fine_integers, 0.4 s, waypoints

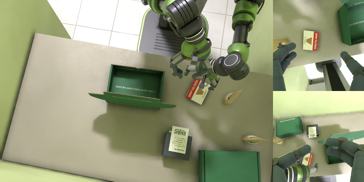R 523 10 454, 65 -2 -76, -1 -100 3, 30, tips 0 -24 129, 12 23 131, -12 23 130. L 459 96 210, 14 -5 -99, -29 -96 1, 102, tips 0 60 145, 12 -58 146, -12 -59 146. Base. Camera 767 -113 1383, -18 -4 -98, -19 98 0
52252,1011,45439,29232,38,10774,3025,0,-2409,12917,1152,2337,13088,-1151,2314,13046,45859,9558,21005,30710,-4531,2347,10176,0,6022,14520,1151,-5846,14635,-1152,-5883,14641,0,0,0

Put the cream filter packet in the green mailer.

52255,887,45451,29243,26,10780,3064,0,-2431,12926,1152,2358,13099,-1151,2331,13057,46261,13791,5393,30698,-4680,2436,10199,0,6020,14524,1152,-5884,14629,-1151,-5859,14631,2,-23,-1
